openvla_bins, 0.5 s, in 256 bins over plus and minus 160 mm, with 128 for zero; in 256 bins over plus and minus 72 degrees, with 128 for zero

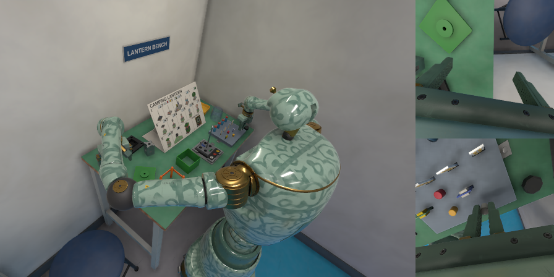R 224 -69 1418, -20 71 68, 73 -35 59, 14. L -399 107 921, -20 71 68, -75 34 -57, 110. Base. Camera 923, 20 -71 -67

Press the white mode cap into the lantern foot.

82 167 59 129 122 122 0 128 128 128 128 128 128 255 128 128 128
